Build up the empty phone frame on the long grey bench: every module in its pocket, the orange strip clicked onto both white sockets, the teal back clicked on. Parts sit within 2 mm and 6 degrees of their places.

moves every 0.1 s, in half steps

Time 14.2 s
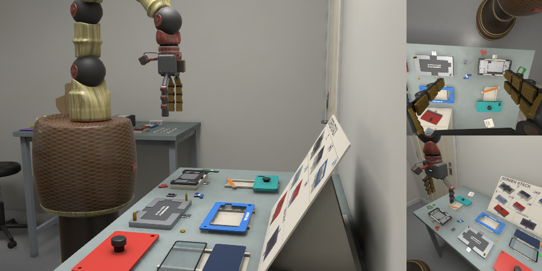C509 R474534575499600501514499599132e416402635

R497496503500500500460
R497500501500500500460
R498504499500500500460
R499520496500502500500
R500538489498504499460
R498558487498506499460
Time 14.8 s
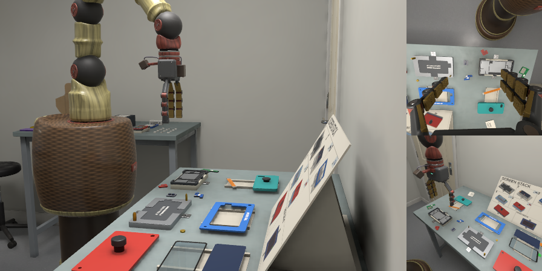C509 R474539573499600501515500599115e418404632

R497568484500506500460
R498572482501506498460
R498574482499506497460
R497574484498506499460
R497572484498506499460
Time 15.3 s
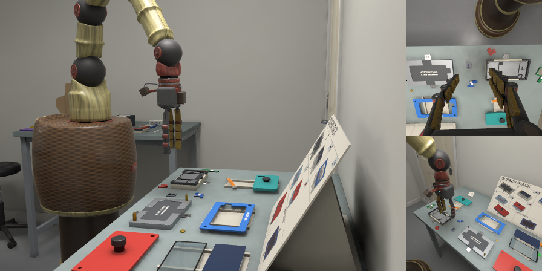C509 R474560568500600501521499598069e427413621

R497574484498506499465
R498574482498506499500
R496568486498506499500
R497558490
R498540495499502497500
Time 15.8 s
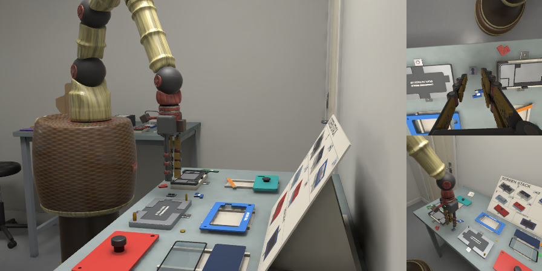C509 R474579563499600500526500597034e434425610

R498522499
R499506502498502499500
hold
hold
hold
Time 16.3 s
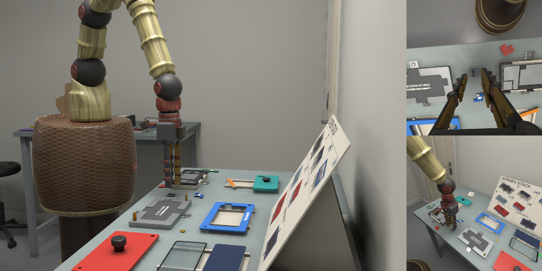C509 R474583563500600500527500596034e435427609

R498496499
hold
hold
R497494503
R497492503
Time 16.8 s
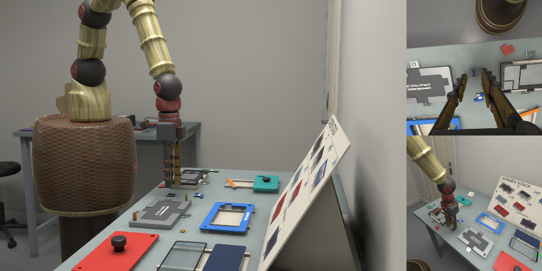C509 R474583563500600500527500596034e435427609

hold
hold
hold
R499506502
R499514502
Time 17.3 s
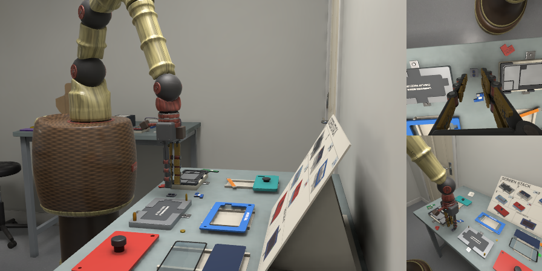C509 R474583563500600500527500596034e435427608

R499522502500502500500
R502526501
R499526502
R499518504
R497512501
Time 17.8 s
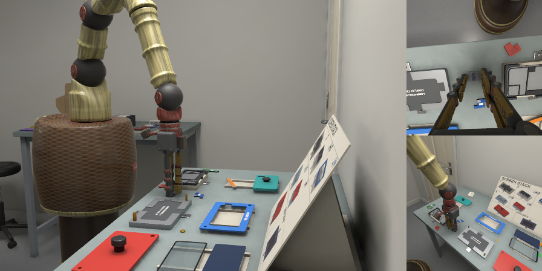C509 R474590563500600500528500596034e438432605

R497510503
hold
R499504504
R499504504500500500485
hold
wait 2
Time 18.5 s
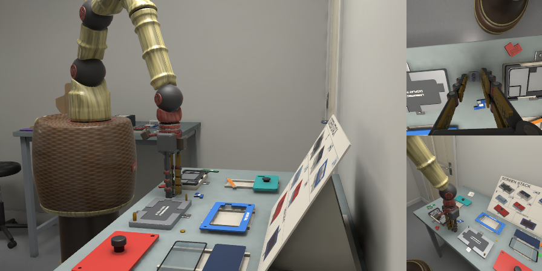C509 R474591563500600500528500596034e438433605

hold
hold
R497504501
hold
hold
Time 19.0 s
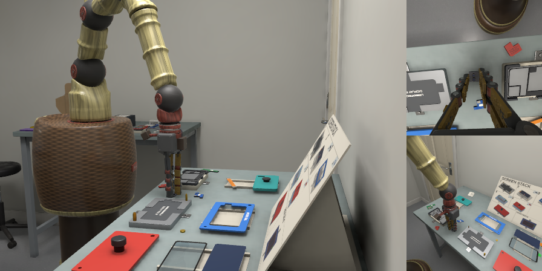C509 R474591563500600500528500596023e438433605

R497504501498500499495
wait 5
R497486501
R497468501498502499500
R499446504500508500500
R499438508500520500500
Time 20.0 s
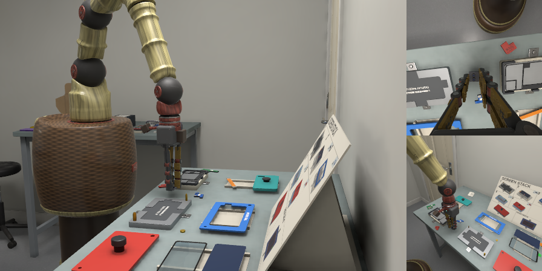C509 R474584563500600500532500595023e436429608

R504454514500544500500
R510478519500570500500
R514494522503588499500
R515496522501596498500
R513496524501600498500
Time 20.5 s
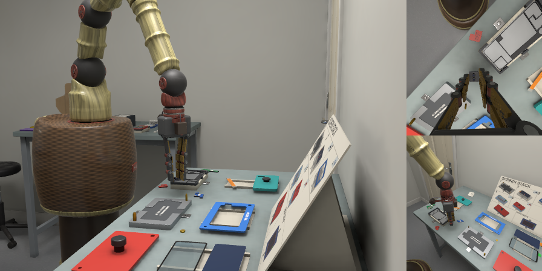C509 R478580568500600500587500549023e436425612

R512496526501600498500
R512496526503600499500
R514496526503600499500
R515496524500600500500
R513498524500600500500
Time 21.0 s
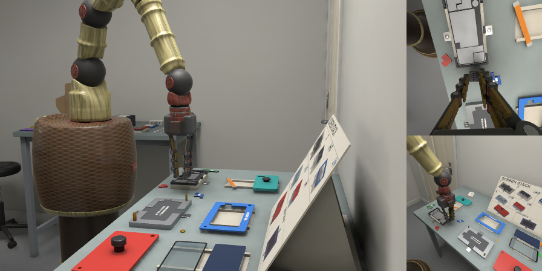C509 R481580573500600500595500468023e438424615

R515498524501600498500
R515496524501600498500
R513496524501600498500
R512496526501600498500
R513496524500596500500
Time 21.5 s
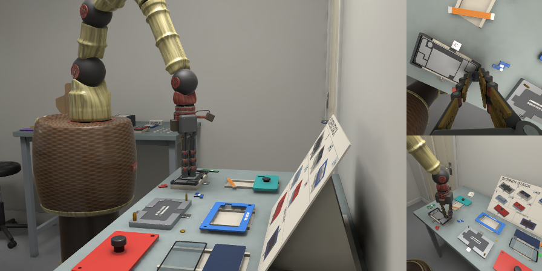C509 R486580580500600500522500402023e440424619

R512498521500588500500
R509506518501568498500
R504514512501544498500
R502516507500520500500
R499514502500506500500
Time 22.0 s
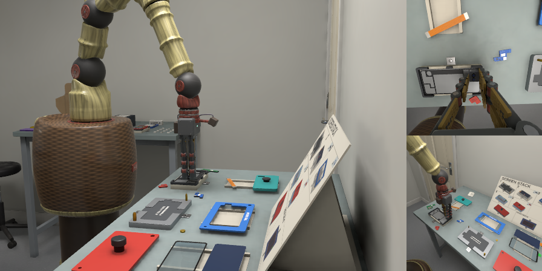C509 R488583583500600500478500403023e443425619

R497508501
R497504501
hold
hold
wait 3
R499496504
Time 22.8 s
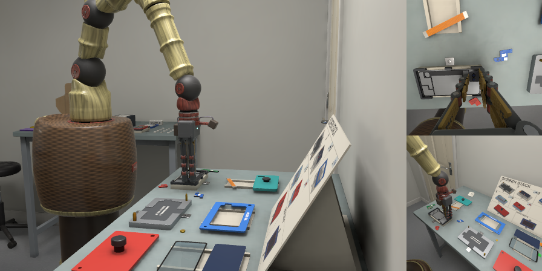C509 R488584583500600500477500403023e444427619

hold
hold
hold
R499500502500502500500
R500502500
R500500500
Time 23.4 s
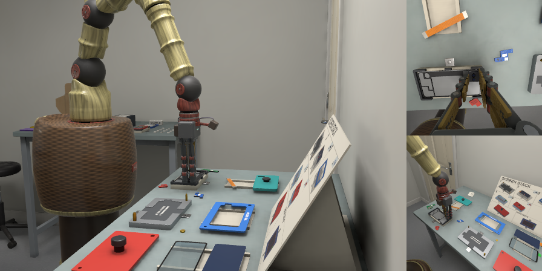C509 R488585583500600500477500403023e444427618

hold
hold
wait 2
R499496502500500500510
R499496502500500500506
hold
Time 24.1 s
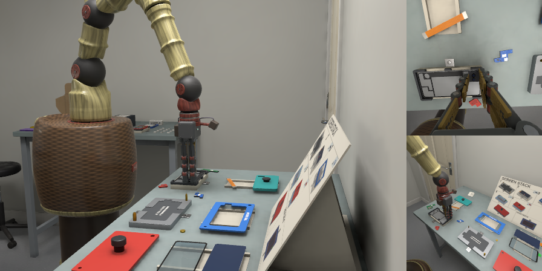C509 R488585583500600500477500403023e444427618

hold
hold
hold
hold
R497484501
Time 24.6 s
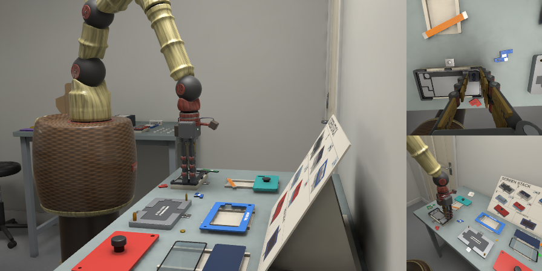C509 R488585583500600500477500403029e444427618

R497470501
R498460493
R497462478500498500494
R497474442500494500500
R497486408500492500500
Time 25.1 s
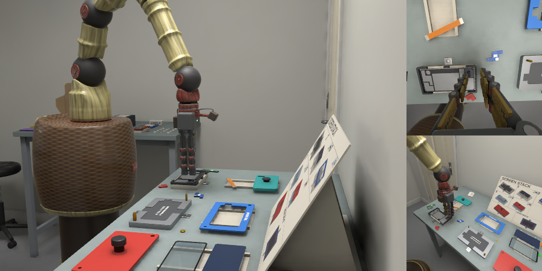C509 R488578579500600500478500402029e440424618

R496496386500492500500
R495498375498490499500
R494496373498488499500
R493496375497488501500
R493496375496490501500
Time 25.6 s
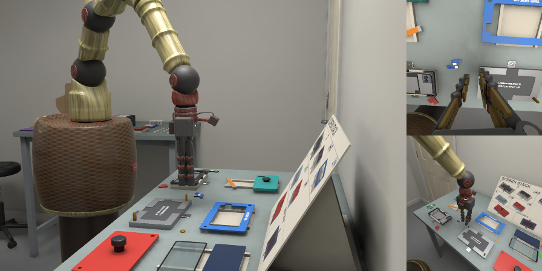C509 R487577547500600501487501401023e440434600

R495496375496490499500
R496494373498490499500
R494496373498488499500
R495498375498488499500
R495500382497490501500
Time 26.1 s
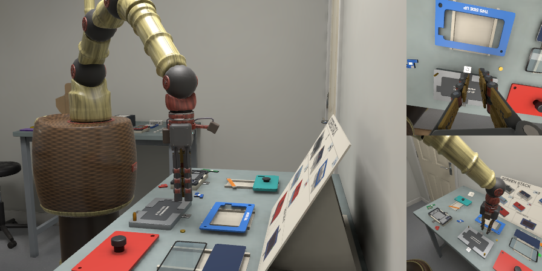C509 R486577509500600502498502400023e439450583

R496510403496492501500
R496522433496494499500
R497524467
R499518491
R499508502
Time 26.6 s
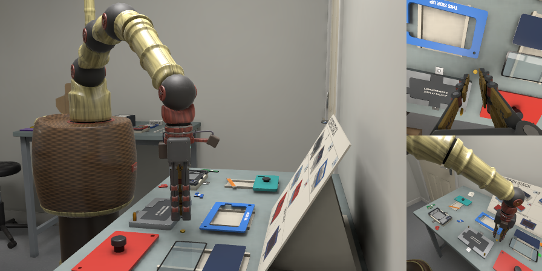C509 R486582492500600501503501400023e439464574

hold
hold
R499484502
R499470502
R499448502
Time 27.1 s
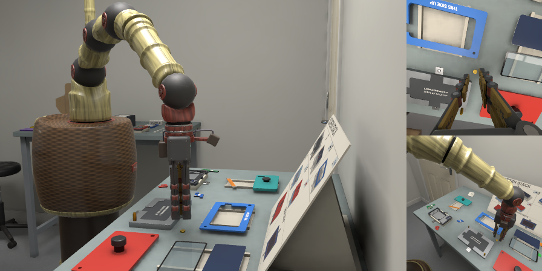C509 R486582492500600500502500400023e439463574

R499434504
R499418504
R499416504
R499420504
R497430503
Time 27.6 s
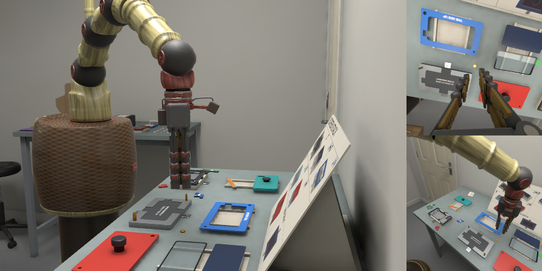C509 R486563492501600500502500400023e437452578

R497444501
R499460502
R499480502
R499492504
hold
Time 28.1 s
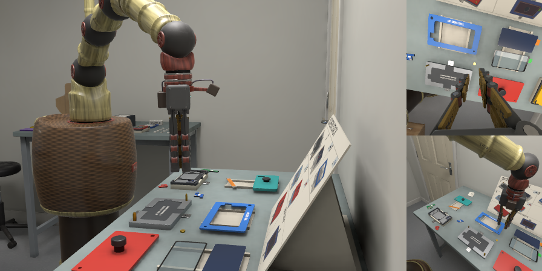C509 R486553492500600500502500400023e436449579

hold
hold
hold
R497496503
R496496505
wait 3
R497502501
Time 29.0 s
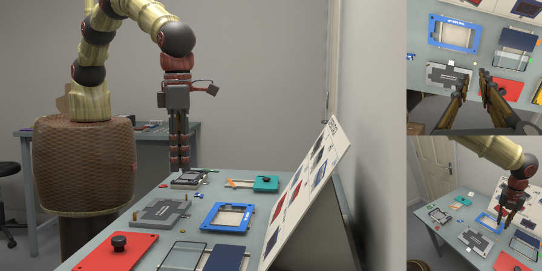C509 R486553492500600500502500400023e436449579

R497512501
R499534502
R499554502
R500574500
R500584500
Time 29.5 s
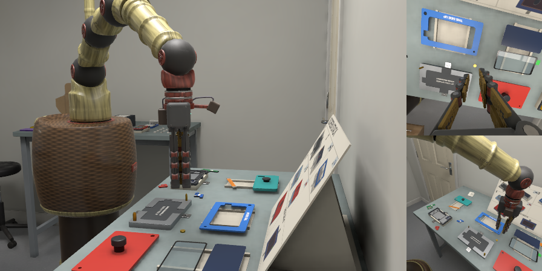C509 R486565492500600500502500400023e438455577

R500588500
R497584501
R497572503
R497556503
R499536502
